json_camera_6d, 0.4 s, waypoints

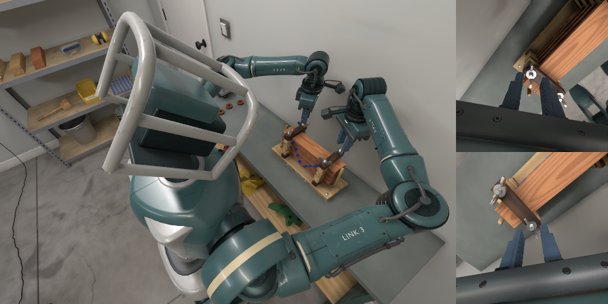R 382 -25 699, 11 64 76, -11 -76 65, 26. L 291 -130 793, 10 64 76, -47 71 -53, 27. Base. Camera 750, -11 -64 -76
{"right": {"position": [0.382, -0.025, 0.699], "rotation": [-0.988, 0.154, 0.014, -0.109, -0.756, 0.645], "gripper": 0.026}, "left": {"position": [0.291, -0.130, 0.793], "rotation": [0.875, 0.306, -0.376, -0.474, 0.706, -0.527], "gripper": 0.027}, "base": [0.000, 0.000, 0.000]}

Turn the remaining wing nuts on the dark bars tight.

{"right": {"position": [0.385, -0.007, 0.720], "rotation": [-0.990, 0.004, 0.139, 0.085, -0.772, 0.630], "gripper": 0.023}, "left": {"position": [0.291, -0.129, 0.793], "rotation": [0.881, 0.297, -0.368, -0.461, 0.711, -0.531], "gripper": 0.027}, "base": [0.000, 0.000, 0.000]}
